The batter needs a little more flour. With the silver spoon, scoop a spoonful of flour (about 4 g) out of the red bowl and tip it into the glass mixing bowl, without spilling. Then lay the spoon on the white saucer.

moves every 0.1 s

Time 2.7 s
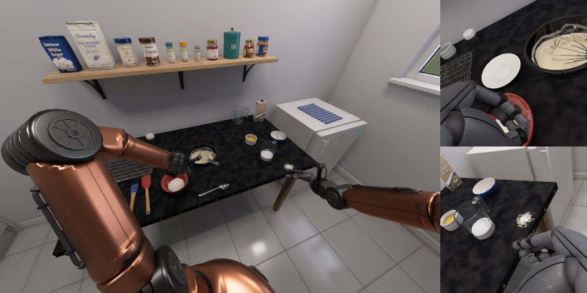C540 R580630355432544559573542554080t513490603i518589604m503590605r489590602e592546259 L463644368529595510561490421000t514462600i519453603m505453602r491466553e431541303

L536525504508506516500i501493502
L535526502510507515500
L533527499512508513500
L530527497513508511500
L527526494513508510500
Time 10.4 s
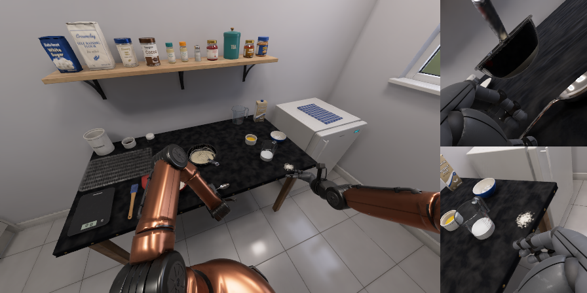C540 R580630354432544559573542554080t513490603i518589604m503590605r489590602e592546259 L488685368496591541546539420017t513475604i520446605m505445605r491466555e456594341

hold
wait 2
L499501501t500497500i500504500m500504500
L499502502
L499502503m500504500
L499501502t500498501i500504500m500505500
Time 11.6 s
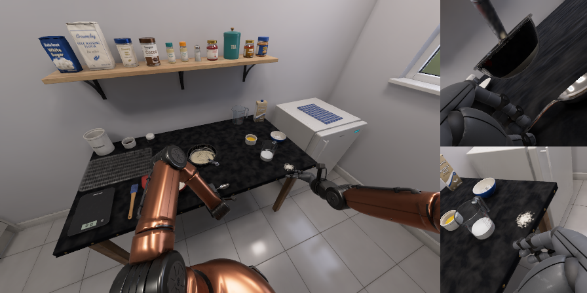C540 R580630354432544559573542554080t513490603i518589604m503590605r489590602e592546259 L488685368496591541546538420005t513472605i520454605m505454606r491466555e455594341

L500495500t502482493i498505497m499505496r500500498
L500493500t503478491i498508496m499509495
L500491500t502483493i498509496r500500497
L500488500t502486494i498510496
L500487500r500500498
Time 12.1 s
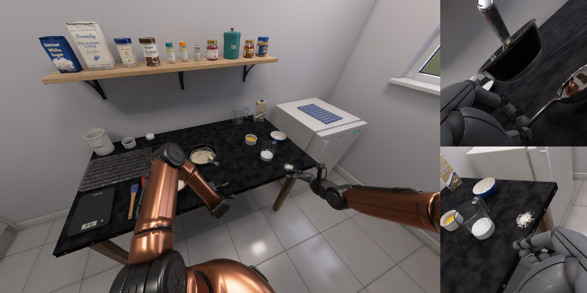C540 R580630354432544559573542554080t513490603i518589604m503590605r489590602e592546259 L488681369496591541546538420000t513465603i519454605m505455604r491466552e454591340

L500491499r500500498
Lr500500498
L500499500
Lt501486494r500499498
L498498500
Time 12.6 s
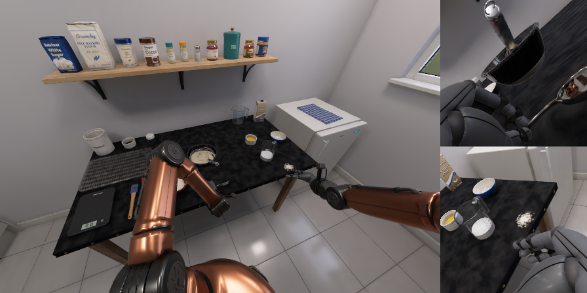C540 R580630354432544559573542554080t513490603i518589604m503590605r489590602e592546259 L488678368496591541546538420000t513465603i518454605m505455604r491466549e454589340

L490491500500503502500
L479483500500506505500t501487495i499509496r500499498
L468476501500509508500
L461471501500511510500t501488495i499508496e472461481
L458472500500512510500r500499499
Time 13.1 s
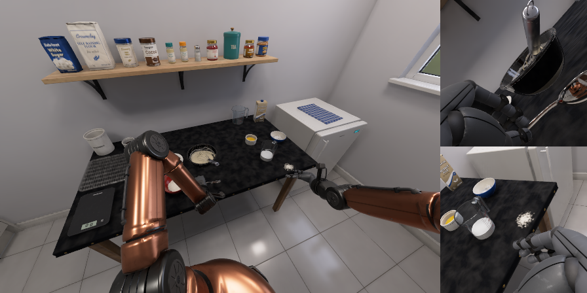C540 R580630354432544559573542554080t513490603i518589604m503590605r489590602e592546259 L473667369490590542528543414000t513465603i519455604m505456604r491465547e445575335

L456476499501512510500i499507497m500507496
L455481498502511509500
L455485498502510509500
L455486498502510509500
L456487497502510508500
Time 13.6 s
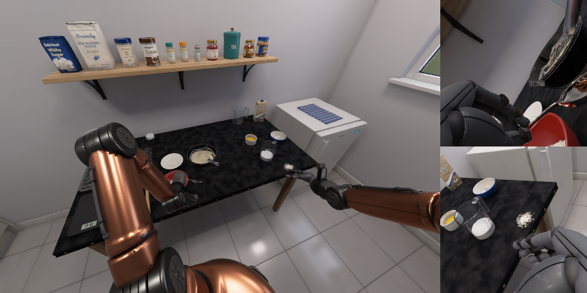C540 R580630354432544559573542554080t513490603i518589604m503590605r489590602e593546259 L448657368484586548502549413000t513466603i519455604m506456604r491464547e431559321

L456489497503510507500
L456490497503510507500
L456491496503509507500
L456491496503509506500
L456493496503508506500
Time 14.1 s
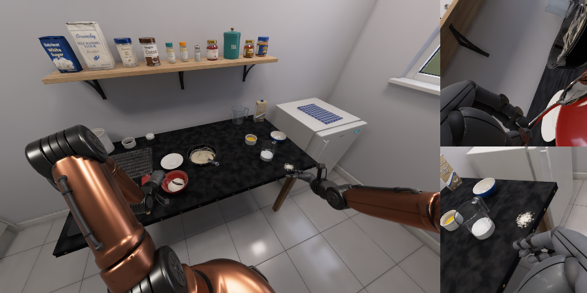C540 R580630354432544559573542554080t513490603i518589604m503590605r489590602e592546259 L423652366482581555480552417000t513466603i519455604m506456604r491464547e422553309

L457494495503508505500
L465496496502506504500
L474497496501504503500
L487498498e494502494
hold
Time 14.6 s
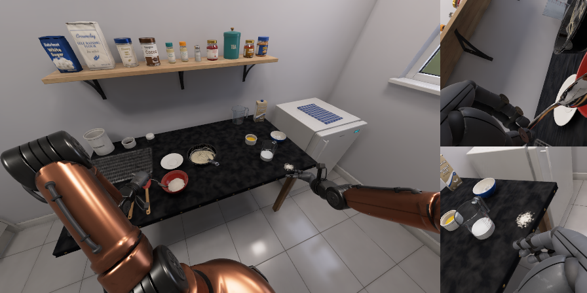C540 R580630354432544559573542554080t513490603i518589604m503590605r489590602e592546259 L409650365482579559470552420000t513466603i519455604m506456604r491464547e416553304

L500500500
hold
hold
hold
L506504503503502505500
L512509507506503510500
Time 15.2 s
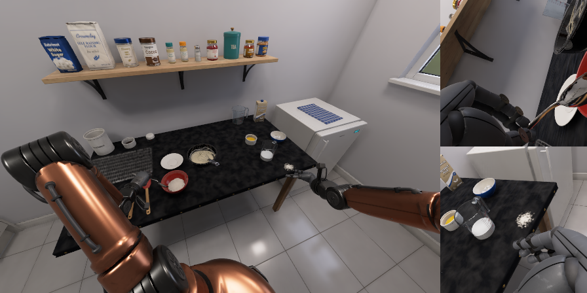C540 R580630354432544559573541554080t513490603i518589604m503590605r489590602e592546259 L410651365480577560468553421000t513466603i519455604m506456604r491464547e416554305

L516515510507503512500
L516521511507503512500
L511524508504503508500
L505523506
L505518506501501500500
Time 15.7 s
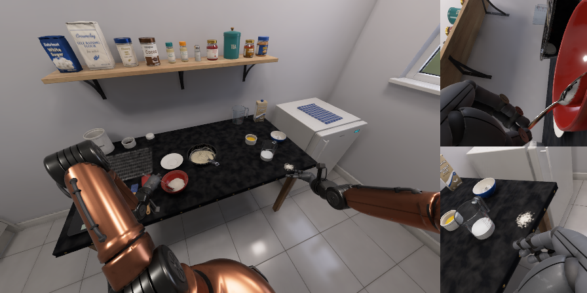C540 R580630354432544559573542554080t513490603i518589604m503590605r489590602e592546258 L416662370471568568455553428000t513466603i519455604m506456604r491464547e414568314

L508513507
L510507507502502500500
L512502508504503499500
L512500508505504499500
L511500508505505499500
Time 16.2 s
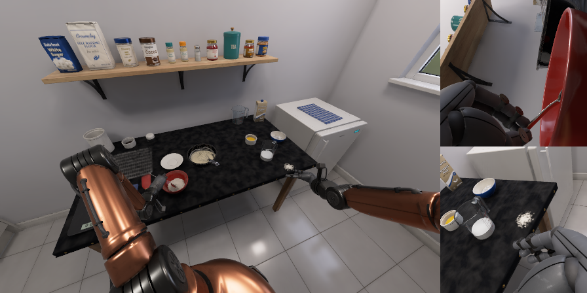C540 R580630354432544559573542554080t513490603i518589604m503590605r489590602e592546259 L422666375475564573453558433000t513466603i519455604m506456604r491464547e414575318

L509500509505505495500
L506500510505505492500t501488495i500506497m498508495
L504500510505506490500
L502499510506506489500
L501498508507506487500i499504499m500507496
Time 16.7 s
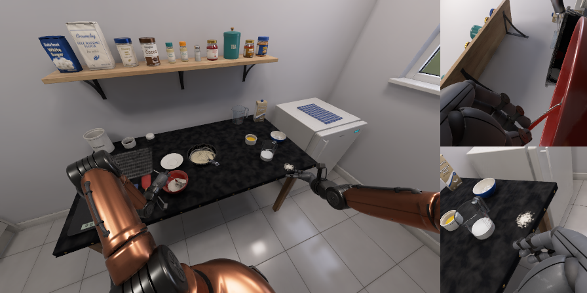C540 R580630354432544559573542554080t513490603i518589604m503590605r489590602e592546259 L425666381492559581456570445000t512466603i520456604m504456604r491464547e413581319

L500497507507505486500
L498497506506504485500
L496496505505504484500
L494495502504503482500
L492494499502501481500
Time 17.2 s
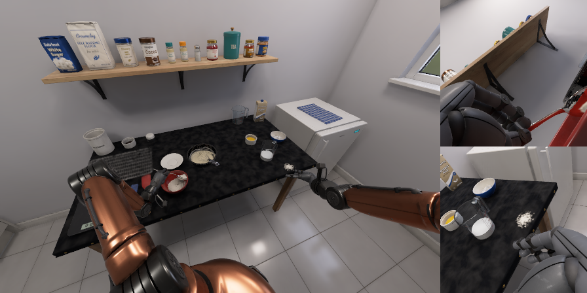C540 R580630354432544559573542554080t513490603i518589604m503590605r489590602e592546258 L425664383516549586475586456000t512466603i520456604m504455604r491464547e408590318

L492489498500500482500
L494483499499500484500
L497482499499500488500
L499484499499500492500
L500490500499500496500
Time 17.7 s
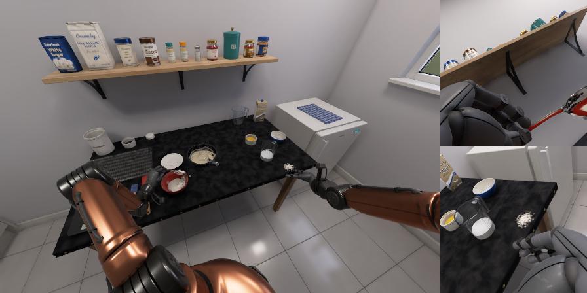C540 R580630354432544559573542554080t513490603i518589604m503590605r489590602e592546259 L422656383528544585499589454000t512466603i520456604m504455604r491464547e406586315

hold
L500500500
Lt503487495i499505498m500508496
hold
hold
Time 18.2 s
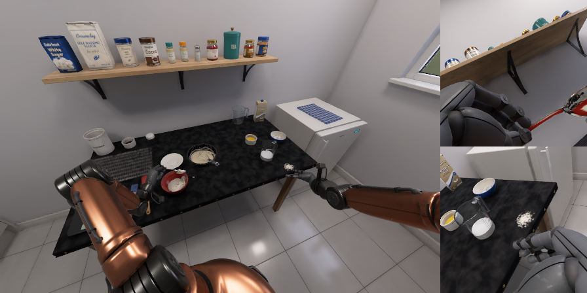C540 R580630354432544559573542554080t513490603i518589604m503590605r489590602e592546259 L422655383528544585499589454000t513466603i520456604m505455604r491464547e406585314

hold
Lm499509495
hold
hold
hold
